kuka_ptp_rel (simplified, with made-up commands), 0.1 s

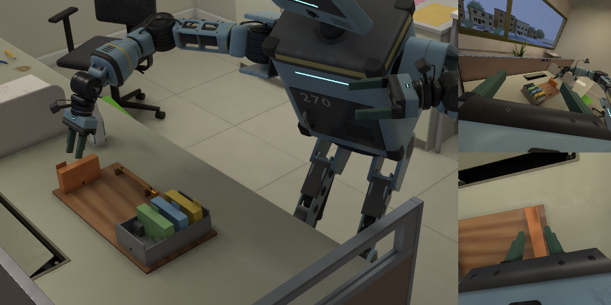R joints 134 83 -118 79 -89 54 10, 513 -649 131, 36 -8 -93, -22 -98 0, 39. L joints 60 66 6 136 -75 45 3, 427 209 484, 53 -84 -7, -84 -54 8, 110. Torso joints 353. Base. Camera 1651 731 1164, -69 -49 -52, -56 83 -4

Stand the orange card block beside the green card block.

R: PTP_REL {A1 -1.49, A2 -0.55, A3 -0.33, A4 -0.65, A5 0.50, A6 -1.75, A7 -0.11}
